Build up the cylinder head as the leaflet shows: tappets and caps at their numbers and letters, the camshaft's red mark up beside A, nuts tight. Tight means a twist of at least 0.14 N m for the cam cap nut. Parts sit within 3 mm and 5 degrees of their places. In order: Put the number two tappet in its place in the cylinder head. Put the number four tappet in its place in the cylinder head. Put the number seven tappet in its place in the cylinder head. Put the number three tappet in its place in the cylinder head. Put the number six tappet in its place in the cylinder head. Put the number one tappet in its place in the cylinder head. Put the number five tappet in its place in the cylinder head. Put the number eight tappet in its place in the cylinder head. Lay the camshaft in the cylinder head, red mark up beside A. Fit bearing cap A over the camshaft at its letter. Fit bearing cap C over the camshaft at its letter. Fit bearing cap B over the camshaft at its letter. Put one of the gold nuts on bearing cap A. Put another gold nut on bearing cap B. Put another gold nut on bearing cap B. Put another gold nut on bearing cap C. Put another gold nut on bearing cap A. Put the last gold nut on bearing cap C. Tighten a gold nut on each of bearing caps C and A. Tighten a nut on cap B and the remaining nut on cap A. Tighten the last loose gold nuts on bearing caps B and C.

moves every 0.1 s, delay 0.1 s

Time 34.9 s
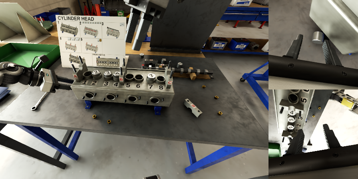C547 R495536326469594486541500409045e574489297 L423599350562565543557500418048e377537260 E491546

hold
hold
L502503495503502495500
L504505491507504490500
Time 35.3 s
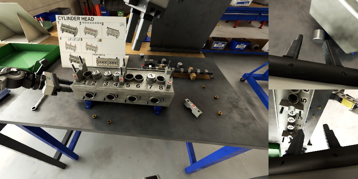C547 R495536326469594486541500409045e574489297 L424600349564563544556500417048e377538260 E491546

L505507491507504490500
L507506496505503492500
L510507501503502496500
L511507505
